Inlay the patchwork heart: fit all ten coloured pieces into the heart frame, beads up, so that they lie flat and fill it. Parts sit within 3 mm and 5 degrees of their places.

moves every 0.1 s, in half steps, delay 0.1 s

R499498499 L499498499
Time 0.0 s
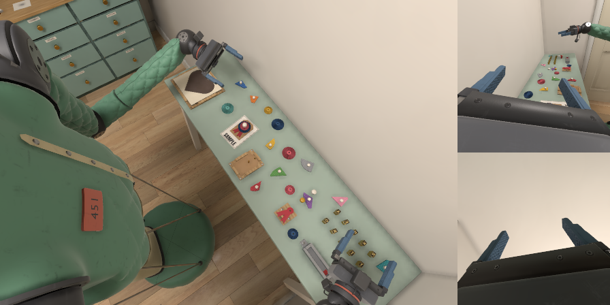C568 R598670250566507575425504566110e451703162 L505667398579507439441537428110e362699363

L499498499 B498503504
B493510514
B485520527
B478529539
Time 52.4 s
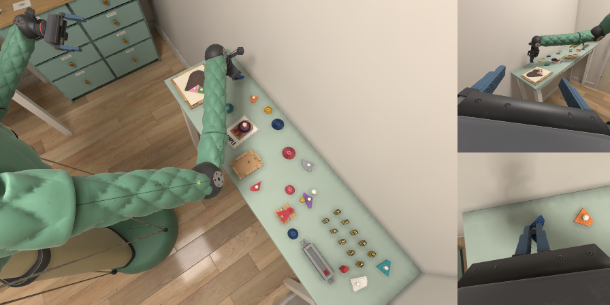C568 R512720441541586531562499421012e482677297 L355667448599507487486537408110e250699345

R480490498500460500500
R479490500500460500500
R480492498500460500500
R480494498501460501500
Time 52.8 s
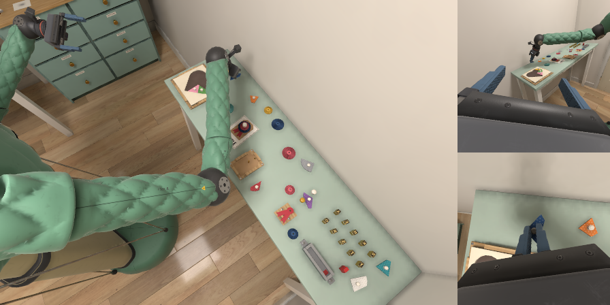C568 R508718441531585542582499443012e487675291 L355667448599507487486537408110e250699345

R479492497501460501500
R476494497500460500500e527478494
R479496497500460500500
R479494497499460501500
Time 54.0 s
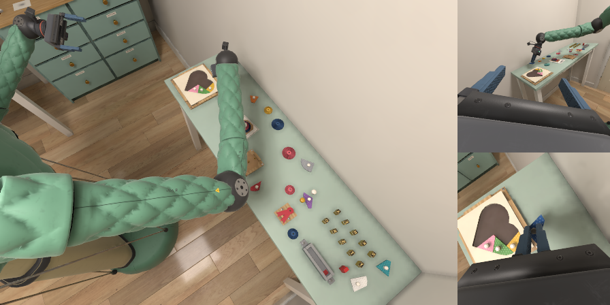C568 R493717440487586550596499526012e500664286 L355667448599507487486537408110e250699345

R478496494500462500500
R477498493499460501500
R475498492499460501500
R477496493500460500500
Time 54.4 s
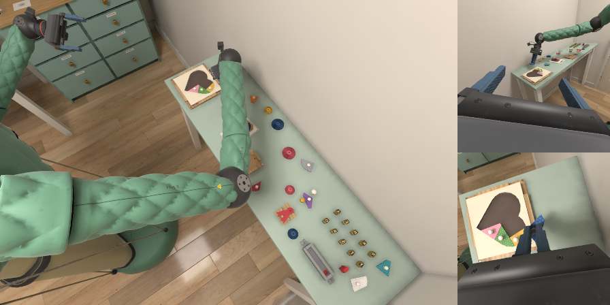C568 R488717439473586544585499553012e502661289 L355667448599507487486537408110e250699345

R478498491500460500500
R478500491500460500500
R481500491500460500500
R480498493500462500500
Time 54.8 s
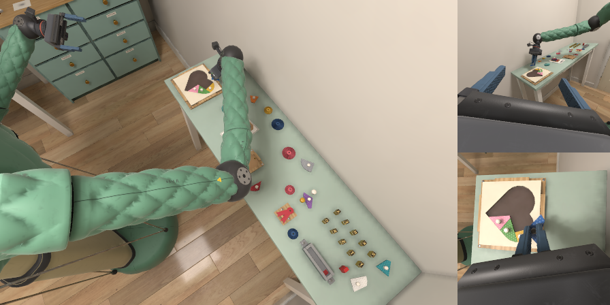C568 R483717438460586533563499578012e502659294 L355667448599507487486537408110e250699345

R480498490500460500500
R480500490500460500500
R482500490500462500500
R481500491500460500500
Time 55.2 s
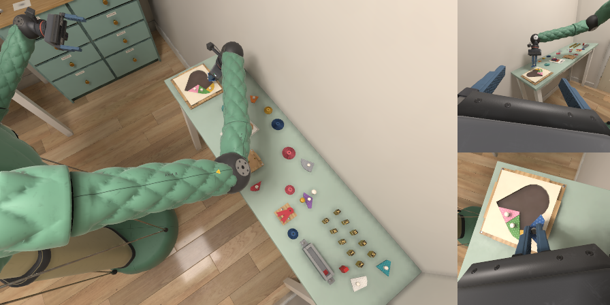C568 R479718437453586520538499592012e501657300 L355667448599507487486537408110e250699345

R481502491500460500500
R482502490500460500500
R484504488500462500500e490484545
R484504491500462500500
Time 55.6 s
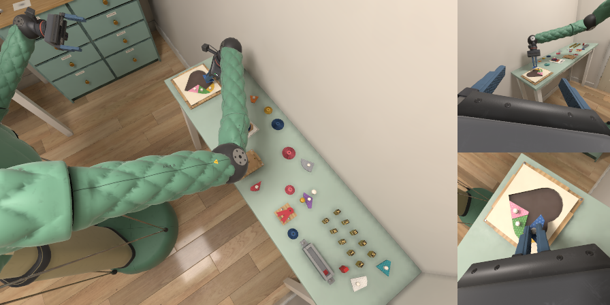C568 R476719435449586508513499599012e499656305 L355667448599507487486537408110e250699345

R487508491500460500500
R490508491500462500500
R492508491500468500500
R495508493500474500500
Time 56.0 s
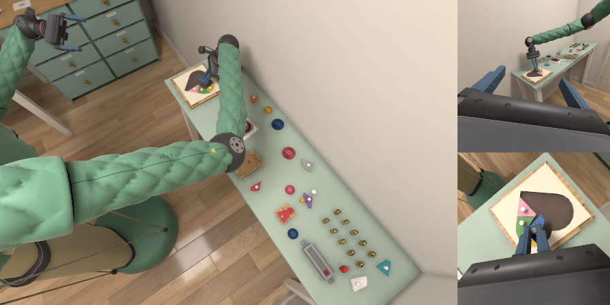C568 R473721434448585493485499599012e498653312 L355667448599507487486537408110e250699345

R500506494500478500500
R498506496501484499500
R498508496501490499500
R500508497
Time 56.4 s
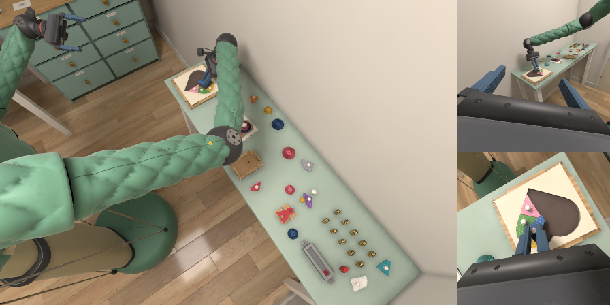C568 R472723433451586485468499595012e495652317 L355667448599507487486537408110e250699345

R501504496
R501502496
R501498496500500500500
R501496499
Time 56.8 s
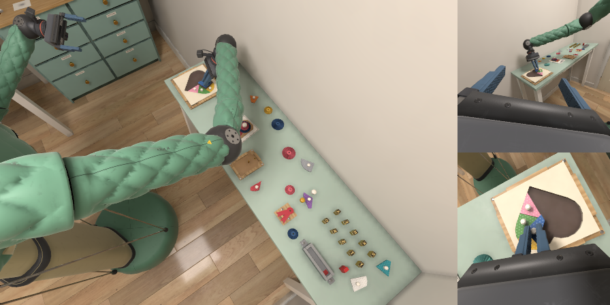C568 R472724433451586484467499595012e495653317 L355667448599507487486537408110e250699345

hold
R500498497
R499502499
R500506500
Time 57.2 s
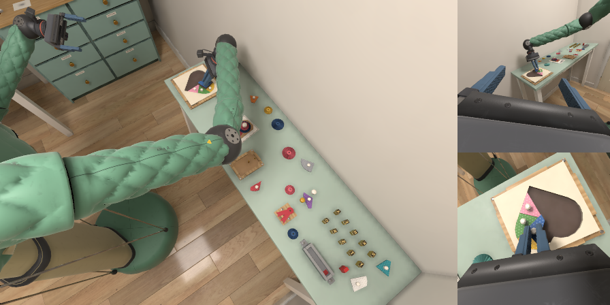C568 R472725433451586484467499595012e495653317 L355667448599507487486537408110e250699345

R500506500
R500506497
R500506497
R500506497
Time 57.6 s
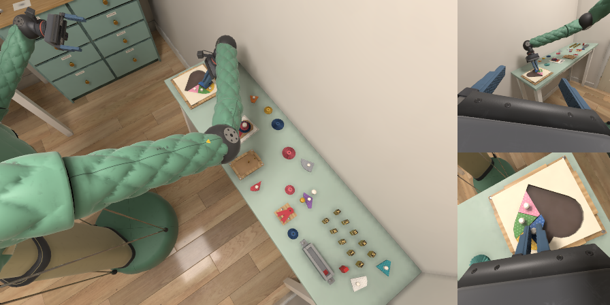C568 R472726434451586484467499595012e494653318 L355667448599507487486537408110e250699345

R501504496
R501502493
hold
R500498497500500500510
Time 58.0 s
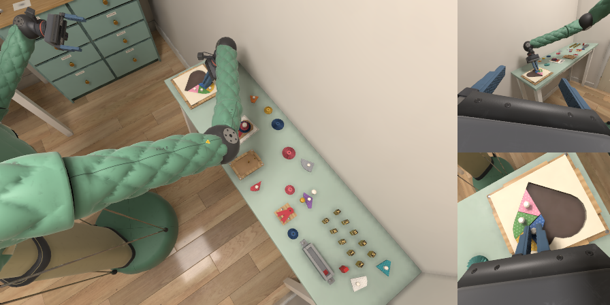C568 R472728433451586484467499595012e494654318 L355667448599507487486537408110e250699345

R500498497500500500508
hold
hold
hold
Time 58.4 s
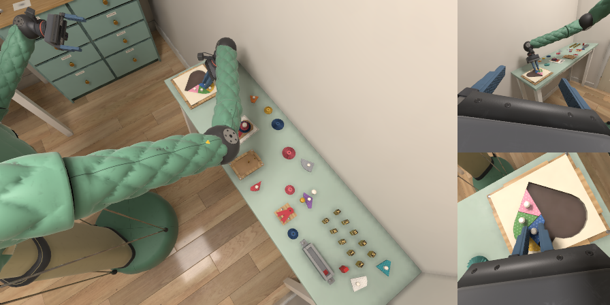C568 R472728433451586484467499595020e494654318 L355667448599507487486537408110e250699345

hold
R501474496
R505454494500504500500
R521438479500516500500e531484474
R541440459499528501500
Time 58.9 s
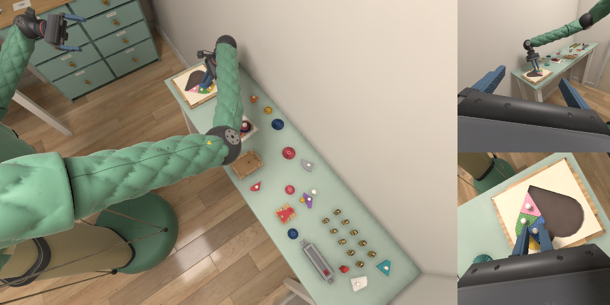C568 R472724433451586485468499595020e496653316 L355667448599507487486537408110e250699345

R562452442499536501500
R574470429500538500507
R579484423500538500500
R580492424500540503500e534496404
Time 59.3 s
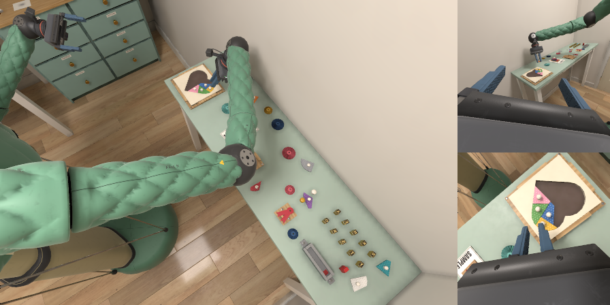C568 R486714420449586498495499600027e508651293 L355667448599507487486537408110e249699345

R580498424500540503500
R582498426500540500500
R580498424500540500500
R580496424500538500500
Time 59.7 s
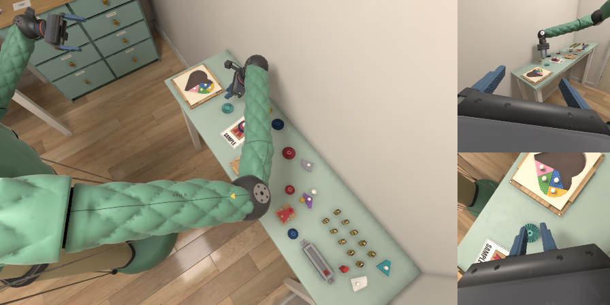C568 R501714407450586511521500598027e513650275 L355667448599507487486537408110e250699345

R582498423500538500500
R583498424500540500500e515482417
R582498426500540500500e512478423
R582498426500538500500e508478424
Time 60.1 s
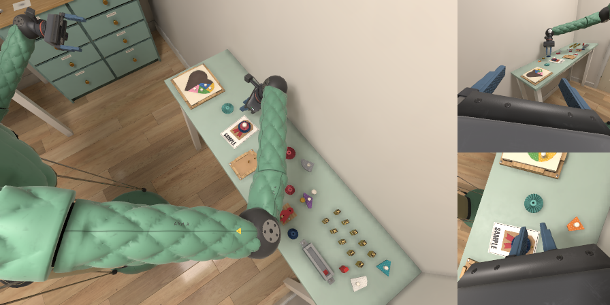C568 R519714391455586525548500588027e517647254 L356667448599507487485537408110e250699345

R584498423500540500500e505478425
R582496426500540500500e503478430
R583496424500540500500e503476433
R583498421500540500500e500476436
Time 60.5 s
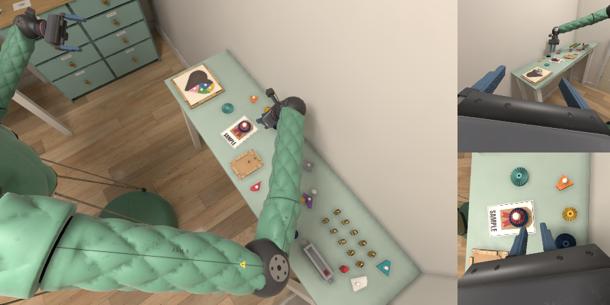C568 R539713373465586538574500567027e519639232 L356667448599507487485537408110e250699345

R580498424500538500500e501474442
R584496423500538500500
R582496426500538500500
R583496424500540500500
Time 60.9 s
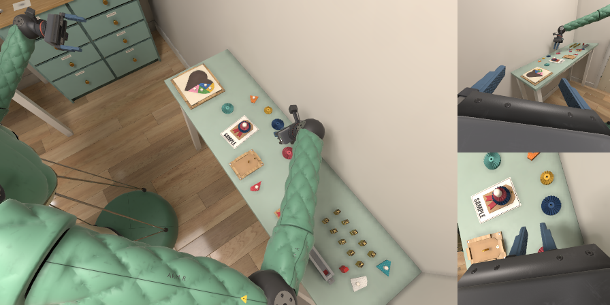C568 R557714357477586546590500544027e518633219 L356667448599507487485537408110e250699345

R584498420499540499500
R583502421499540499500
R576510429500536500500
R567516436501532499500e497488482
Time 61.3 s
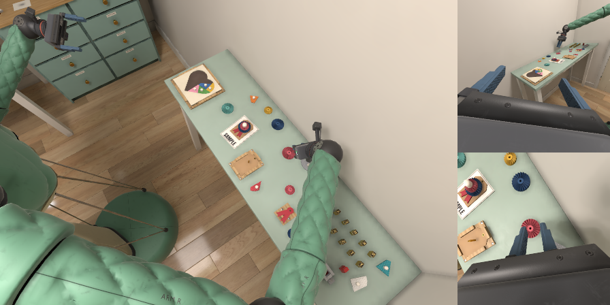C568 R575714340491586550599501516027e518627209 L356667448599507487485537408110e250699345

R548526452501528499500
R535528467499522499500
R517528483500514500500
R508518491500510500500
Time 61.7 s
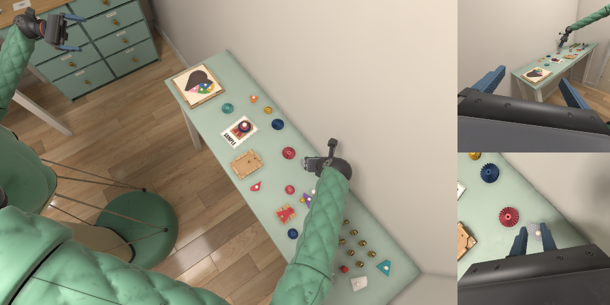C568 R585720332500586552600500500027e517626207 L356667448599507487485537408110e250699345

R498508496
hold
R497496500
hold
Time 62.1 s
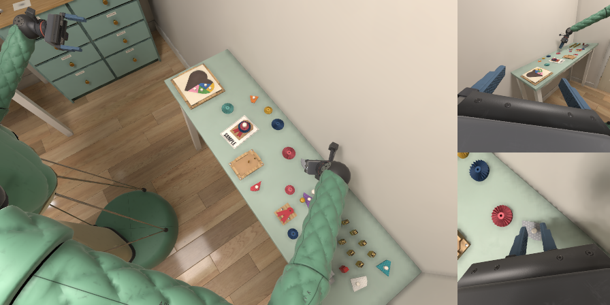C568 R586723331502586552600501495027e517627207 L356667448599507487485537408110e250699345

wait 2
R496496502
R495494503
R495494503
hold
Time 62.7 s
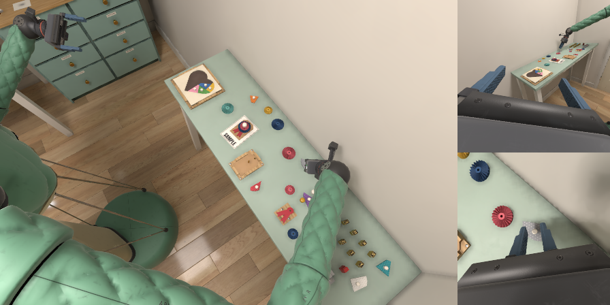C568 R586723331502586551600501495027e517627207 L356667448599507487485537408110e250699345

hold
R496506499
R496514499
R496520499
R496520499
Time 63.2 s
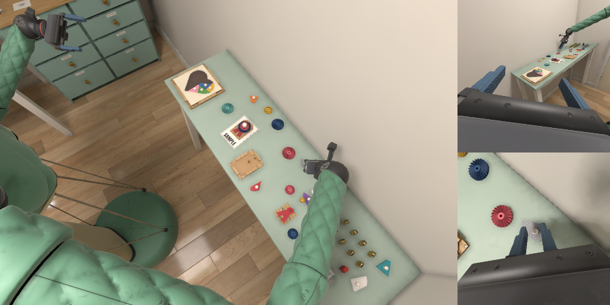C568 R586725331502586551600501495027e516628208 L356667448599507487485537408110e250699345

R496520499
R497518497
R497512497
R497504500
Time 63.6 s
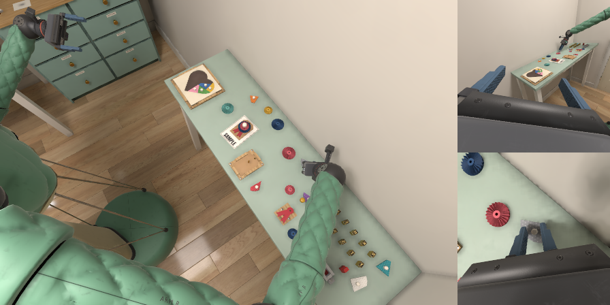C568 R585730331502586552600501495027e515632209 L356667448599507487485537408110e250699345

R497498500
hold
R499496499500500497480
hold
